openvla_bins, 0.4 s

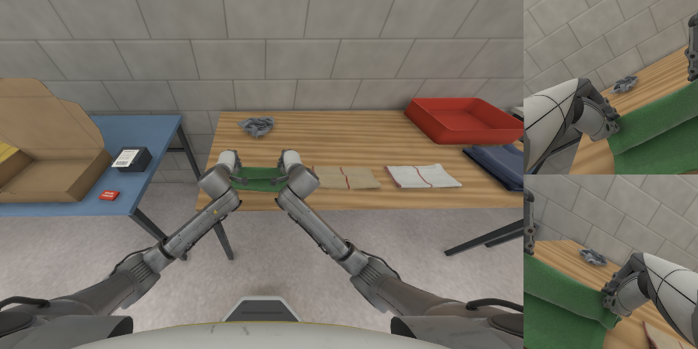R 84 -36 743, -14 23 96, 2 -97 24, 3, tips 16 36 134, 27 54 136, 10 57 138, -11 53 132. L -102 -36 743, 14 23 96, 4 97 -24, 4, tips 16 -35 135, 26 -54 136, 10 -57 138, -11 -53 132. Base. Head 0 49. Camera 623, 0 -66 -75

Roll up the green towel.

128 125 125 128 128 128 0 128 128 128 128 128 128 128 128 128 128 128 128 128 125 125 128 128 128 0 128 128 128 128 128 128 128 128 128 128 128 128 128 128 128 128 128
